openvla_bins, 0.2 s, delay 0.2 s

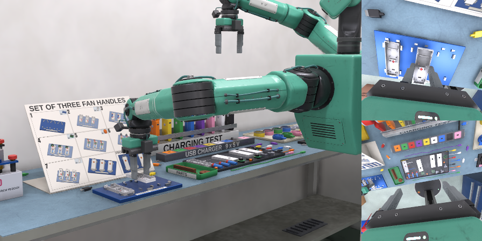R 188 -272 1928, 0 99 15, 73 -10 67, 110. L -128 170 1582, 0 99 15, 74 -10 67, 37. Base. Camera 1255, 0 -99 -15

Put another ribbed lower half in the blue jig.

128 128 128 128 128 128 255 128 129 127 128 128 128 77 128 128 128
